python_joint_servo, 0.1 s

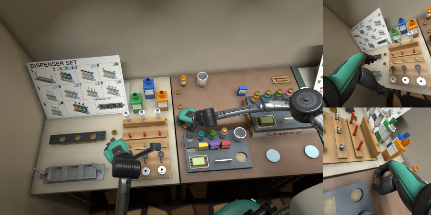R joints 90 20 -110 77 56 -44 61, 603 -12 21, -1 0 -100, 96 28 -1, 14, tips 16 32 123, 23 59 124, 6 63 125, -10 41 57, -22 41 52. L joints 78 69 -60 109 65 -76 38, 539 295 241, 1 1 -100, -100 0 -1, 96, tips 15 12 123, 21 -106 124, 4 -106 125, -13 -107 122, -28 -104 102. Torso joints 271. Base. Camera 216 294 1056, 45 -23 -87, -53 -84 -6
right.servo_j([1.577, 0.353, -1.917, 1.340, 0.972, -0.768, 1.068])
right.gripper.move(0.014)
right.move_thumb(0.016, 0.032, 0.123)
right.move_index(0.023, 0.059, 0.124)
right.move_middle(0.006, 0.063, 0.125)
right.move_ring(-0.010, 0.041, 0.057)
right.move_little(-0.022, 0.041, 0.052)
left.servo_j([1.360, 1.198, -1.041, 1.905, 1.138, -1.320, 0.668])
left.gripper.move(0.096)
left.move_thumb(0.015, 0.012, 0.123)
left.move_index(0.021, -0.106, 0.124)
left.move_middle(0.004, -0.106, 0.125)
left.move_ring(-0.013, -0.107, 0.122)
left.move_little(-0.028, -0.104, 0.102)
torso.move(0.271)
base.move(0.000, 0.000, 0.000)

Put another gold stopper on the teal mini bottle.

right.servo_j([1.656, 0.383, -1.919, 1.411, 1.036, -0.817, 1.064])
right.gripper.move(0.000)
right.move_thumb(0.015, 0.041, 0.121)
right.move_index(0.023, 0.056, 0.123)
right.move_middle(0.006, 0.056, 0.123)
right.move_little(-0.021, 0.041, 0.052)
left.servo_j([1.365, 1.198, -1.037, 1.907, 1.141, -1.326, 0.667])
torso.move(0.269)
